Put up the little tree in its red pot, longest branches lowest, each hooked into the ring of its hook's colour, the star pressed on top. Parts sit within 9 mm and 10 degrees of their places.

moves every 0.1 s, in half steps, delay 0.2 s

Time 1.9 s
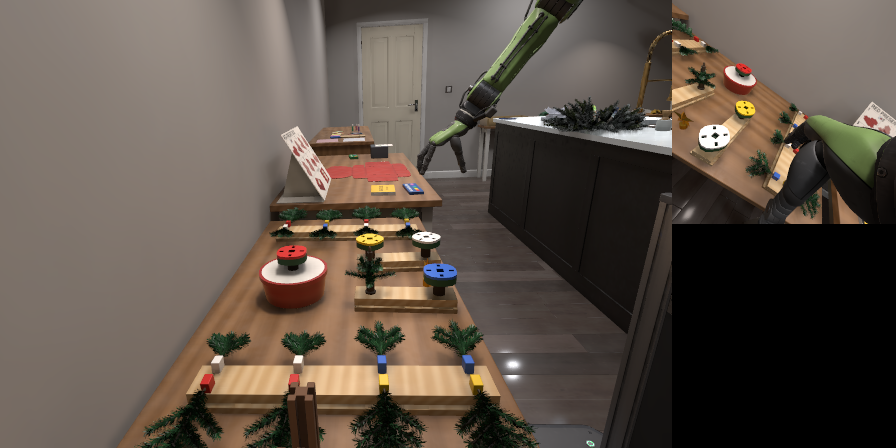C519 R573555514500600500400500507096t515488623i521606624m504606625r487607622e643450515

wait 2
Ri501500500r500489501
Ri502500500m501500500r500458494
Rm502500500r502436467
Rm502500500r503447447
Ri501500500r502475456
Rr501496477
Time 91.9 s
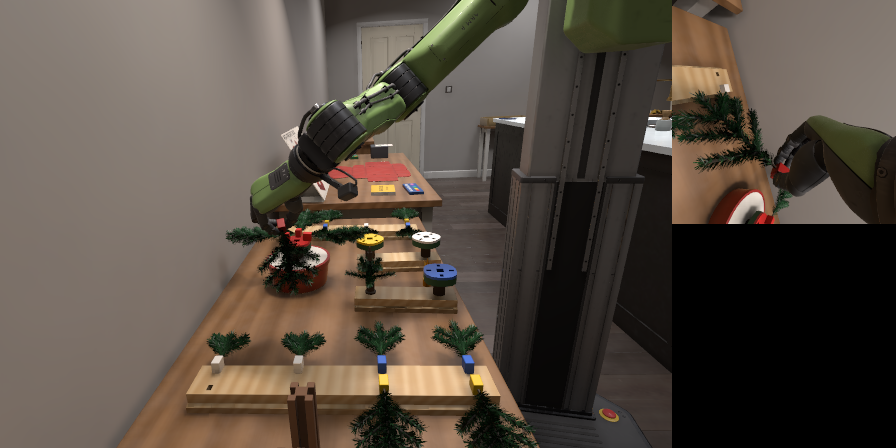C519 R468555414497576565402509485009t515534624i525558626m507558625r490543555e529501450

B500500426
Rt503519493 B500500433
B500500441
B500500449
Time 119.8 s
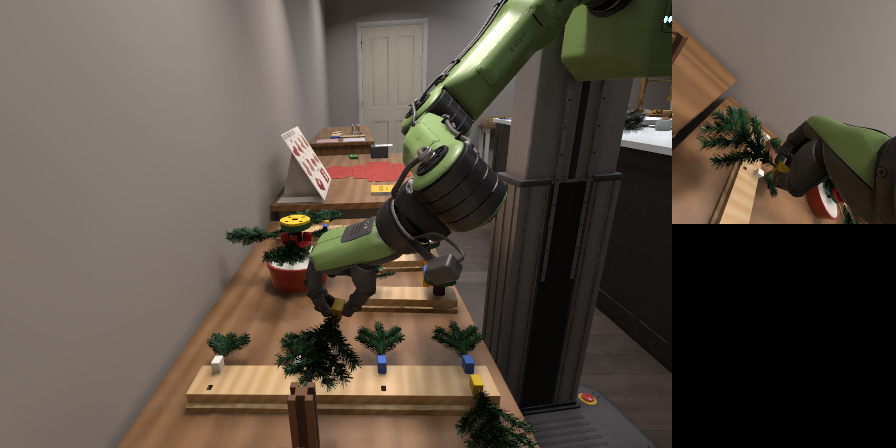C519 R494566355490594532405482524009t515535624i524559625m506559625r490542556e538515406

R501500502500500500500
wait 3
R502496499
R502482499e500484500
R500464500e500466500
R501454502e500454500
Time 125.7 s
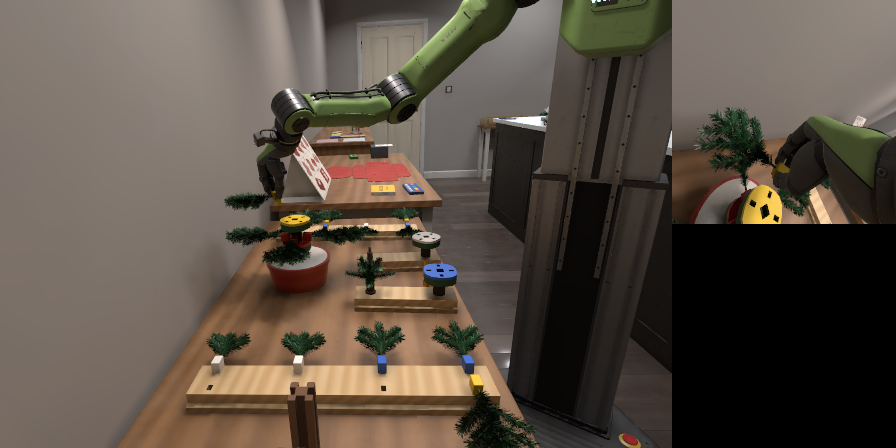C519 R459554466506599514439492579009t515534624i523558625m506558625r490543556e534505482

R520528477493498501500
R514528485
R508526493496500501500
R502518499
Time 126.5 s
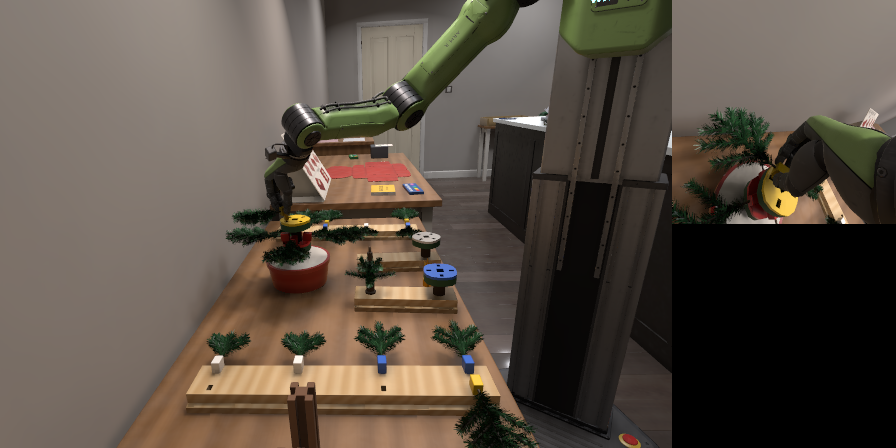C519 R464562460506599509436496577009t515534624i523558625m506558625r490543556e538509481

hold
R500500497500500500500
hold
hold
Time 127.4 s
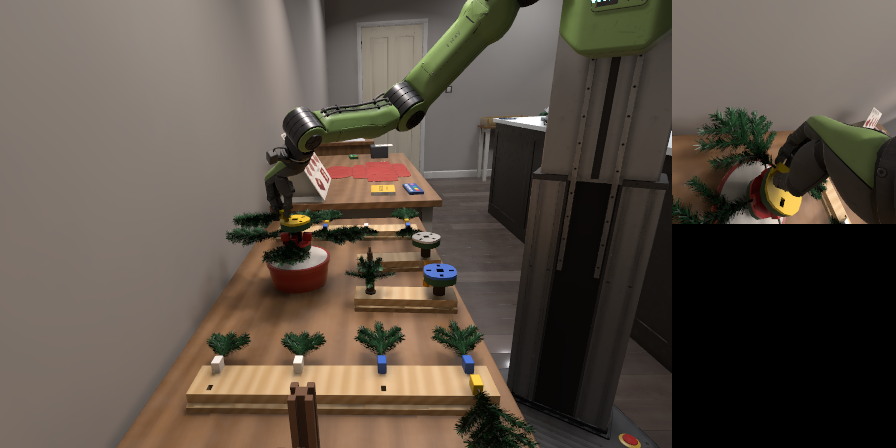C519 R464564460505600508436497576009t515534624i523558625m506558625r490543556e538509480

R500506500498500501500
Rt500513495i499494497m500494497
R500500500500500500500t500505499i500498499m500498499
Rt500499500i500501500m500501500
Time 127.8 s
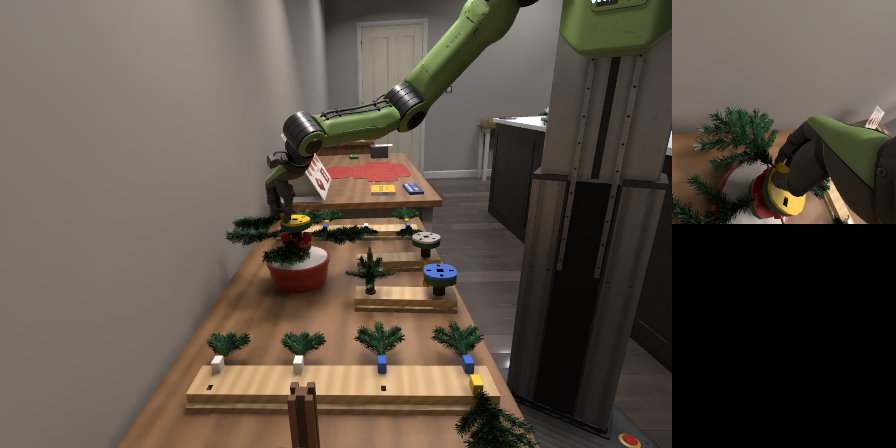C519 R464566460505600508436498576009t515534624i523558625m506558625r490543556e539510480

Rt500498500i500502500m500502500
Rt500497500i500503500m500503500
Rt500496500i500504500m500504500
Rt500495500i500505500m500505500r500498504
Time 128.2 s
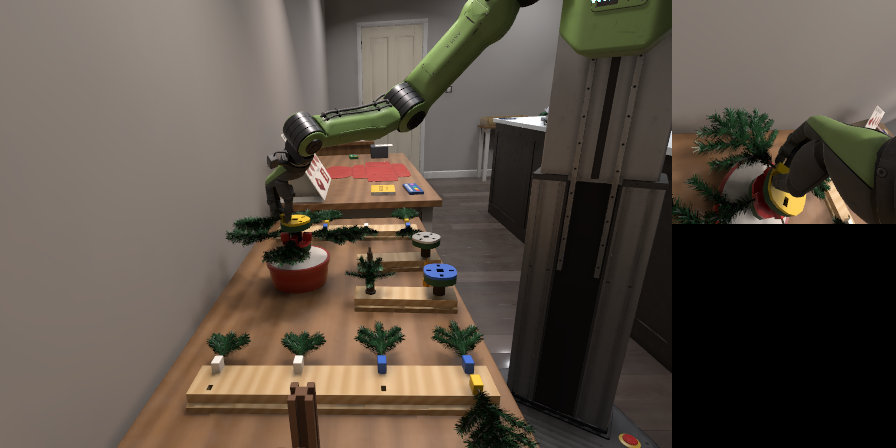C519 R464566460505600508436498576013t515532624i523560625m506560625r490543556e538510480

Rt500497500m500504500r500499505
Ri500503500m500503500r500499505
Rr500499506
R502498499
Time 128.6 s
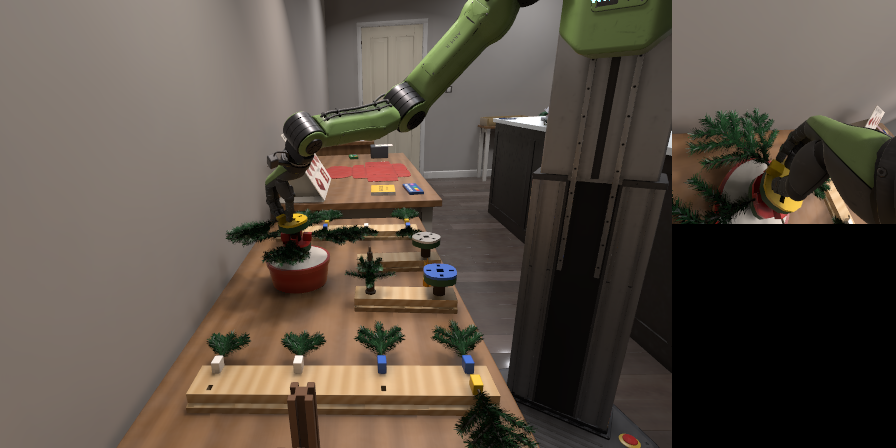C519 R464566460505600508436498576022t515528624i523565625m506565625r490542559e538510480

R502486499r500499504
R502476499503500500500
R500468500504502502500
R497468503504500502500t500499500i500501500m500501500
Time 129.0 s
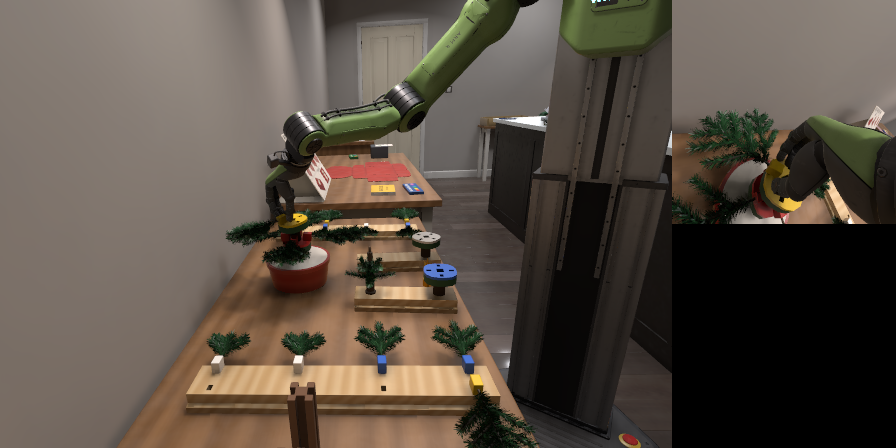C519 R464565460505600508436497576024t515527624i523566625m506566625r490541565e538509480

R489468518505498506500
R482474537508496509500
R478492560511492512500t500499500
R474510576511488512500
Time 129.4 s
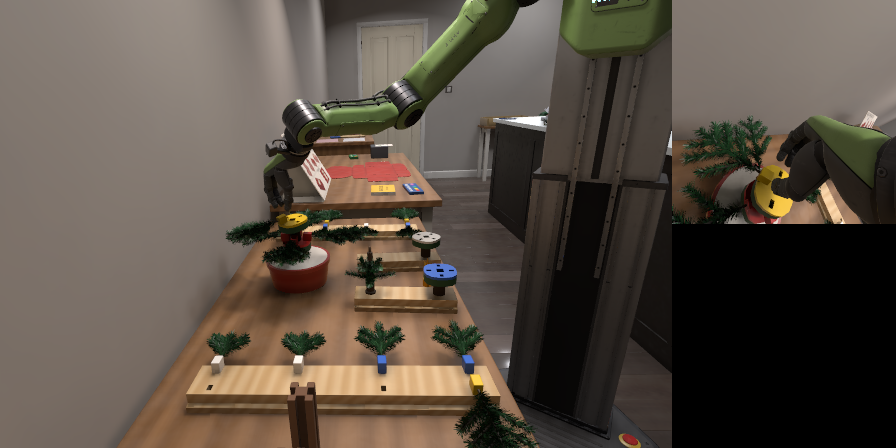C519 R463559462503599511436494576025t515527624i523567625m506567625r490540566e537508483

R474524592512486514500
R475530599513484512500
R481534605514480509500
R483532605512480508500
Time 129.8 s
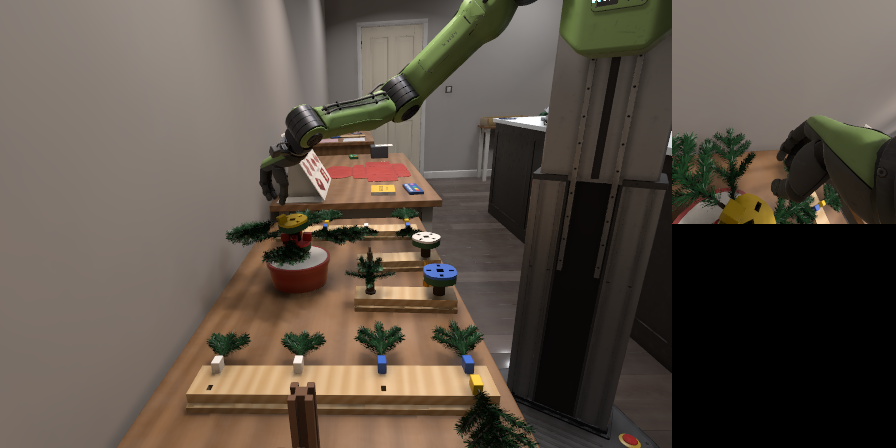C519 R457560477493598518431482570026t515526624i523567625m506567625r490540566e538504493

R490532607511478506500
R497528606511478504500
R502524602510478502500
R505518594507480499500
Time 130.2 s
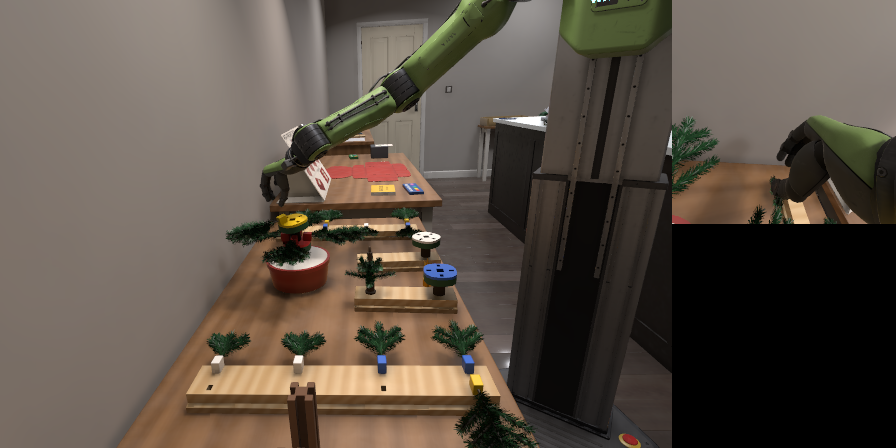C519 R453567499485596525423473557026t515526624i523567625m506567625r490540566e541499505

R508512578506484498500
R509508561506486498500
R506504534
R503500513
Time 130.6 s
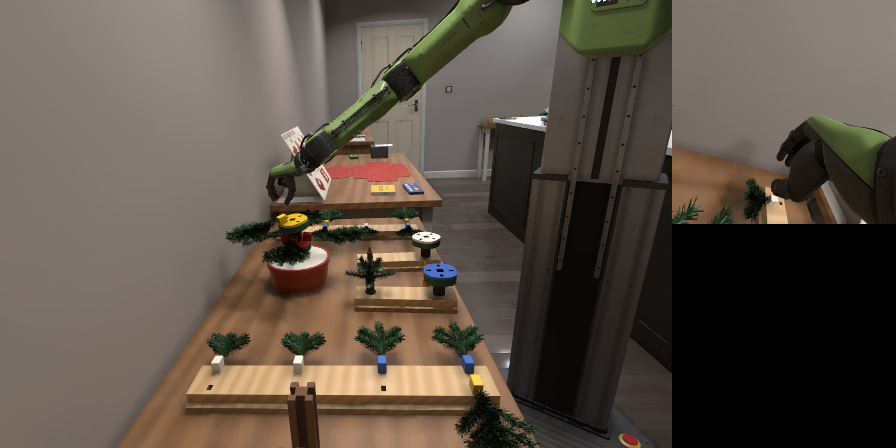C519 R454571519481594528415470544026t515526624i523567625m506567625r490540566e544493515

hold
hold
hold
hold
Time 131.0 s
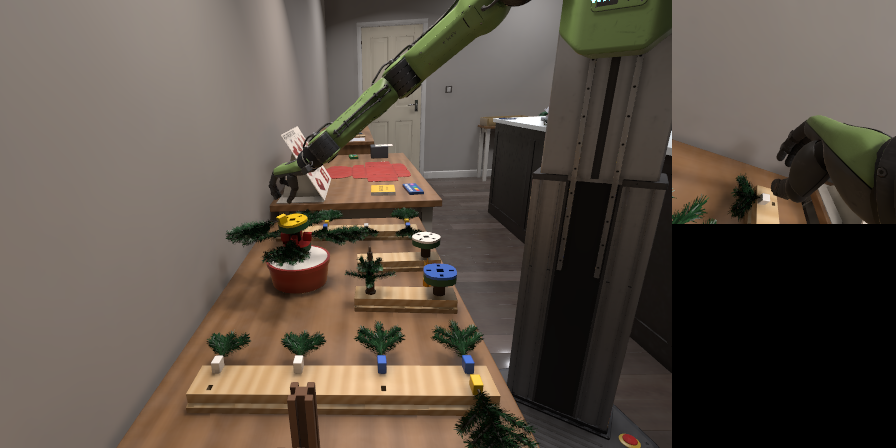C519 R455572524481594529414470541026t515526624i523567625m506567625r490540566e544491517

R500504500
R500518500e500518500
R500534500e500534500
R500544500e500544500
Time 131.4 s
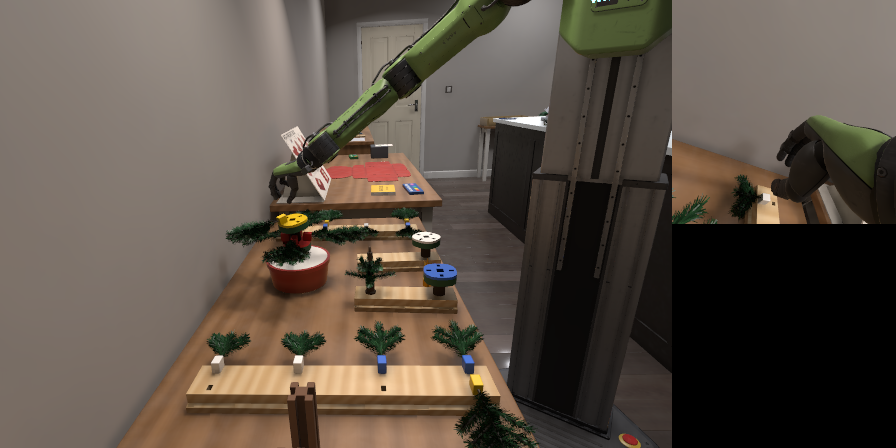C519 R455572524481594529414470541026t515526624i523567625m506567625r490540566e544491516

R499540498e500540500
R500528497e500528500
R502510499
hold
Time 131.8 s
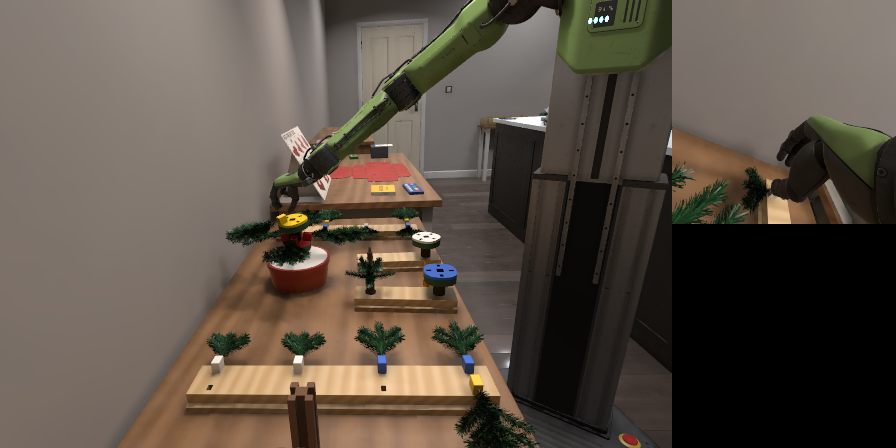C519 R455581524481594529414470541026t515526624i523567625m506567625r490540566e544499516

hold
hold
hold
R509508516499494498500
R518518535498488494500
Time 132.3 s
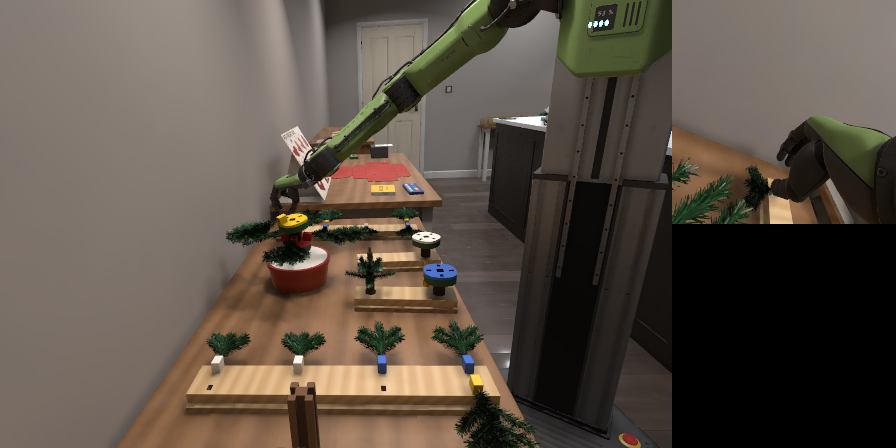C519 R455581524481594529414470541026t515526624i523567625m506567625r490540566e544501517

R528524553496482493500
R539526562494478490500
R552524571490474485500
R562520576487474482500
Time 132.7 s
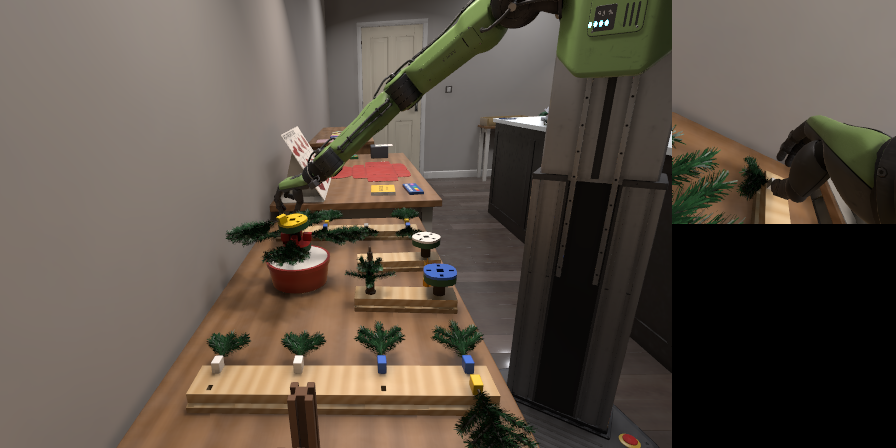C519 R458585530482595526410473534026t515526624i523567625m506567625r490540566e546499520

R569516575487478479500
R574514566487480479500
R571514547488484481500
R562516528490488485500
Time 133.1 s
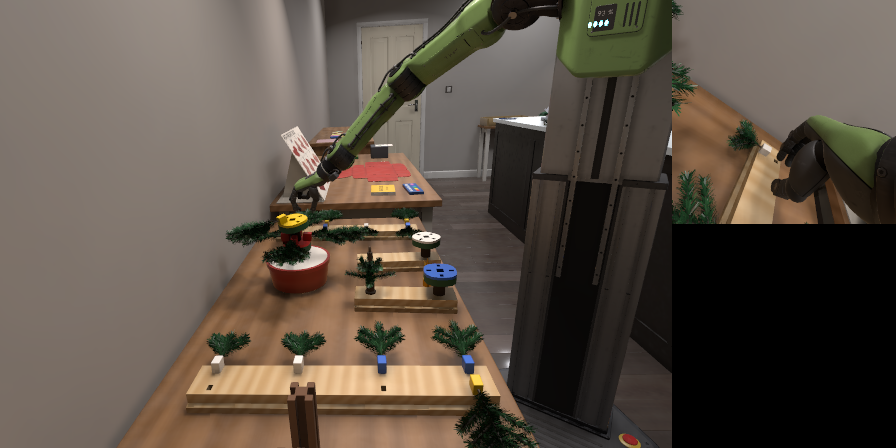C519 R471589545490598516403487519026t515526624i523567625m506567625r490540566e550492527

R552518513491494489500
R539516505493496492500
R523508501496498495500
hold
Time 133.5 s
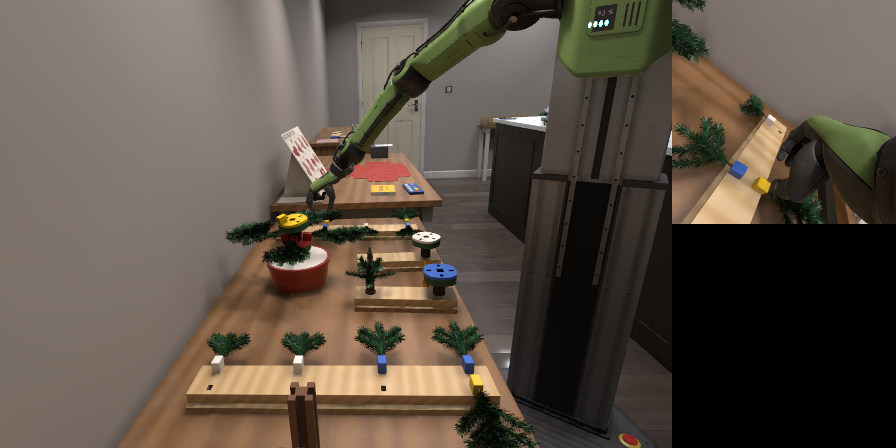C519 R484593552500600507401499511026t515526624i523567625m506567625r490540566e554491530

R502500499
hold
hold
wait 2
R499514493501500504500
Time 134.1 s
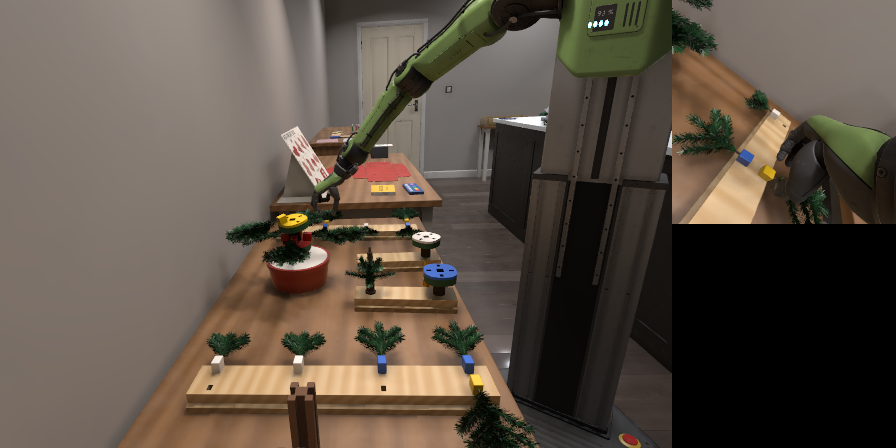C519 R487594552502600506400501510026t515526624i523567625m506567625r490540566e555491530

R498530486501500507500
R499536487501500507500
R501532492
R502520496501500504500
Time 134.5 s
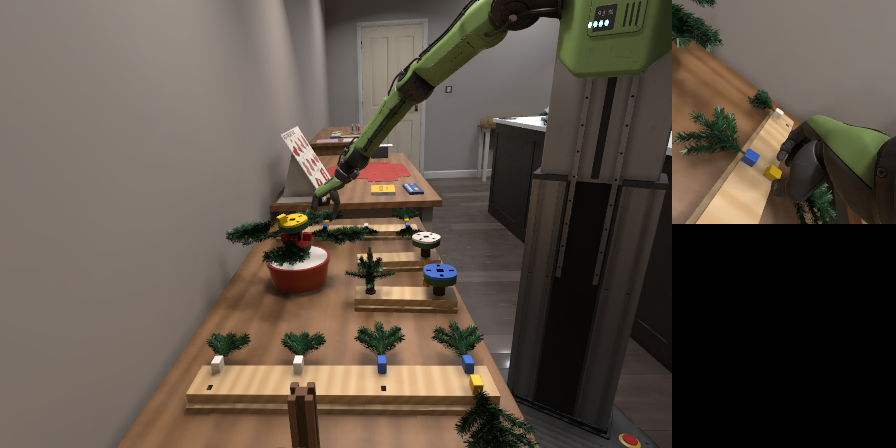C519 R487598550499600506400498510026t515526624i523567625m506567625r490540566e556495529

hold
hold
Rt500504500i500497500m500497500
Rt500505500i500496500m500496500
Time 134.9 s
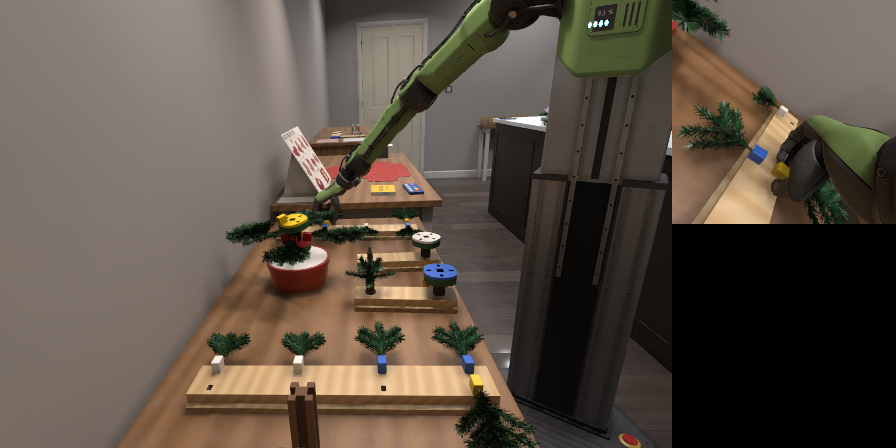C519 R487602549497600506401496510026t515526624i523567625m506567625r490540566e557501526

Rm500496500
Rt500504500i500496500m500496500
Rt500504500i500496500m500496500
Rt500504500i500496500m500496500
Rt500504500i500496500m500495500
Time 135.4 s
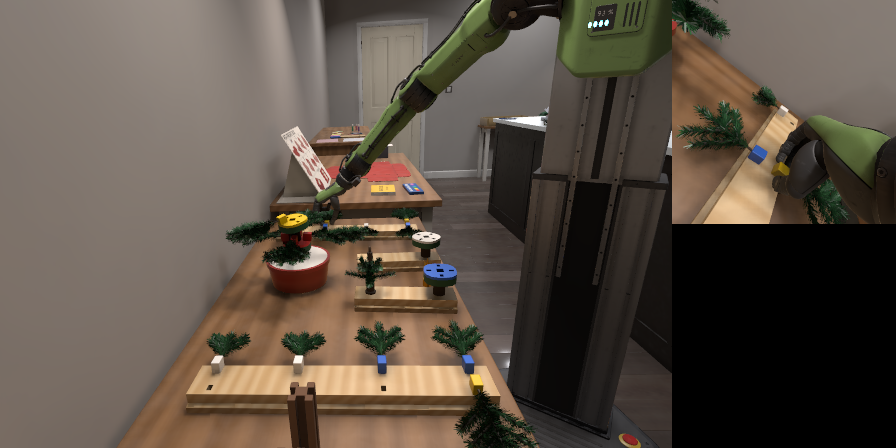C519 R487601549497600506401496510017t515531624i523563625m506563625r490540566e557501526

Rt500499500i500498500m500501500
Rt501507498i500498499m500497499r500500499
R503500500500500500500t502515495i499495498m500494497r500500497
Rt502521493i499492497m499491496
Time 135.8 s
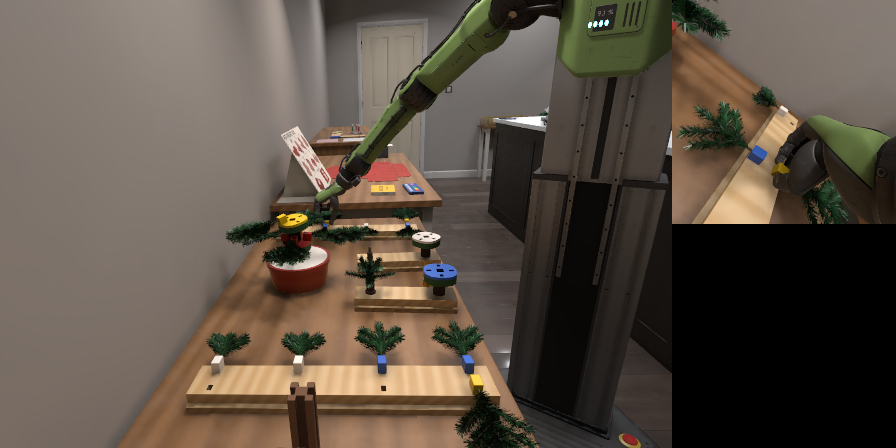C519 R486601549497600506401496510012t515533625i524560626m506560626r490540566e557501526

R500492500t502518493r500500497
R499486498499500498500t502518494i498490497m499490496r500500497
R499482498500500497500
R500482500500500497500r500500497
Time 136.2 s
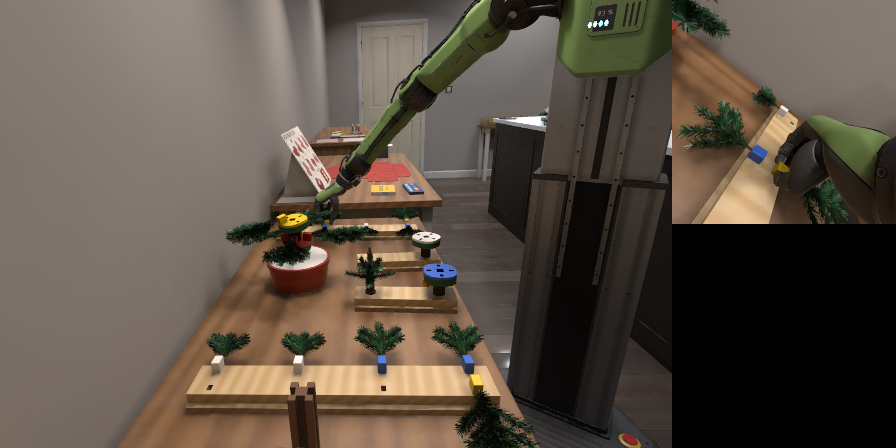C519 R487601550497600506401497510009t515536624i524560625m506560625r490540563e557500526

R497478500500500497500t502518493r500501497
R497478500500500497500
R493472495500502497500r500501497
R485470492503504497500
